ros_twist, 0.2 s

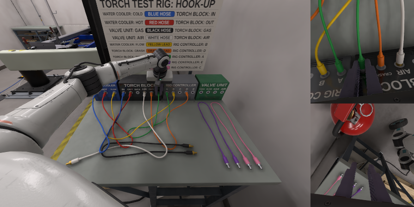R 337 -342 182, 11 17 -98, -85 53 0, 27. L 667 288 79, 30 17 -94, -47 88 1, 14. Base. Head 28 41. Camera 142 38 489, 67 35 -65, 46 -89 0

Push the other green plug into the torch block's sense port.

right_twist: {linear: {x: 0.000, y: 0.000, z: 0.000}, angular: {x: 0.00, y: 0.00, z: 0.00}}
right_gripper: {position: 0.027}
left_twist: {linear: {x: 0.021, y: 0.011, z: 0.001}, angular: {x: 0.00, y: 0.00, z: 0.00}}
left_gripper: {position: 0.000}
cmd_vel: {linear: {x: -0.002, y: -0.001}, angular: {z: 0.00}}
head: {pan: 0.00, tilt: 0.00}
